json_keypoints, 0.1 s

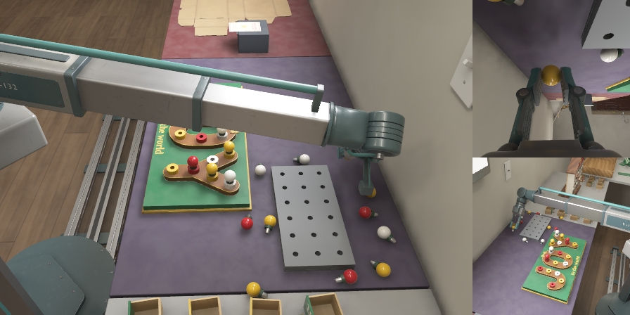R 625 -644 831, 49 41 -77, -68 73 -4, 24. Base. Camera -62 -899 1457, 54 49 -69, 67 -74 0
{"arm": {"points": [567.0, -692.6, 924.1, 640.3, -660.2, 832.1, 610.3, -627.8, 830.2]}, "base": [0.0, 0.0, 0.000]}

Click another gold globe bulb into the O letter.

{"arm": {"points": [560.1, -623.1, 960.8, 617.2, -596.4, 858.2, 603.4, -582.1, 856.1]}, "base": [0.1, 0.0, 0.000]}
